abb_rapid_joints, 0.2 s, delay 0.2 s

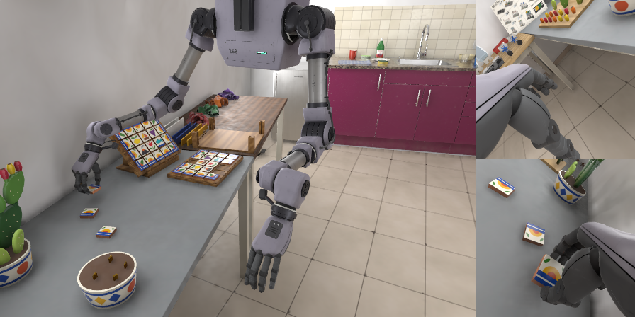R joints 10 27 72 45 -50 -31, 510 -449 58, 0 0 -100, 96 27 0, 43, tips 15 17 124, 23 75 125, 5 75 125, -12 41 59, -27 38 54. L joints 6 11 86 12 -55 -1, 518 347 84, 0 0 -100, -100 0 0, 96, tips 15 12 123, 26 -105 124, 5 -106 125, -16 -106 122, -40 -102 103. Torso joints 570. Base. Camera 1064 680 676, -73 -55 -41, -59 81 -2
T_ROB_R: MoveAbsJ [10.0,26.5,71.6,44.5,-50.2,-31.4], vmax, fine, tool0;
T_ROB_R: g_MoveTo 43.2;
T_ROB_R: Set_thumb [14.7,16.8,124.4];
T_ROB_R: Set_index [23.0,74.9,125.4];
T_ROB_R: Set_middle [5.0,75.0,125.2];
T_ROB_R: Set_ring [-11.5,41.0,58.9];
T_ROB_R: Set_little [-27.2,37.8,54.1];
T_ROB_L: MoveAbsJ [5.8,11.0,85.9,11.6,-54.8,-0.9], vmax, fine, tool0;
T_ROB_L: g_MoveTo 96.0;
T_ROB_L: Set_thumb [15.0,12.0,123.1];
T_ROB_L: Set_index [25.9,-105.4,124.4];
T_ROB_L: Set_middle [5.0,-106.2,125.3];
T_ROB_L: Set_ring [-16.1,-106.3,121.7];
T_ROB_L: Set_little [-39.7,-102.0,103.2];
Set_torso [569.7];
Set_base [0.0,0.0,0.0];

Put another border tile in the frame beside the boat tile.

T_ROB_R: MoveAbsJ [-8.1,36.4,92.8,59.7,-54.1,-41.6], vmax, fine, tool0;
T_ROB_R: g_MoveTo 28.4;
T_ROB_R: Set_thumb [15.9,31.8,122.3];
T_ROB_R: Set_index [22.1,66.8,124.2];
T_ROB_R: Set_middle [5.0,67.4,123.5];
T_ROB_R: Set_ring [-11.6,42.2,56.2];
T_ROB_R: Set_little [-27.3,39.2,51.6];
T_ROB_L: MoveAbsJ [5.8,11.0,85.9,11.5,-54.7,-0.9], vmax, fine, tool0;
